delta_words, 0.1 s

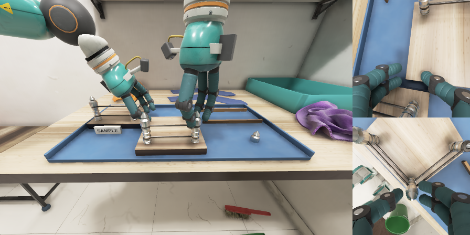R 41 107 212, 0 100 0, 59 0 81, 23, tips 0 -21 146, 12 19 146, -12 19 147. L -85 150 322, 43 87 26, 9 25 -97, 28, tips 0 23 145, 12 -22 147, -12 -22 147. Base. Head -1 28. Camera 201, 0 46 89, 100 0 0

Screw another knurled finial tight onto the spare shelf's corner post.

R right 0 ccw 27 open 1t500500500i500500500m500500500 L left 1 down 3 tipaway 0 open 3t500503501i500500500m500499500 B500500500 E500499
